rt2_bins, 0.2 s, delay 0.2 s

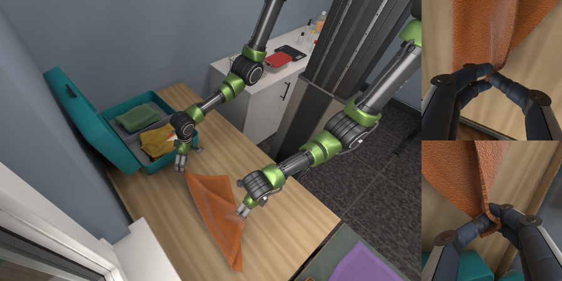R 575 -160 118, 45 35 -82, 65 51 57, 0, tips 0 -5 144, 12 1 147, -12 2 146. L 482 147 108, 31 0 -95, -95 -8 -31, 0, tips 0 4 142, 12 -7 144, -12 -5 145. Base. Camera 805 310 942, -41 -49 -77, -79 61 3

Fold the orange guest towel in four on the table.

0 125 128 136 133 132 102 255 128 128 128 128 128 128 128 128 128 130 129 137 123 121 135 255 128 128 128 128 128 128 128 128 128 128 128 128
